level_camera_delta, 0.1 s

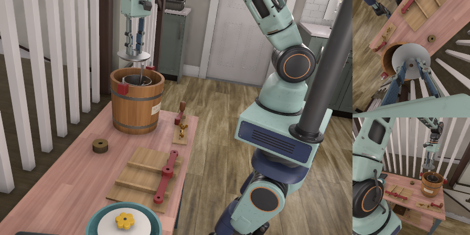R -123 322 1111, 0 100 -1, -65 -1 -76, 35. Base. Camera 685, 5 47 88, 99 -11 0

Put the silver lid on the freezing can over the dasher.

R524505545501507500488 B500500500
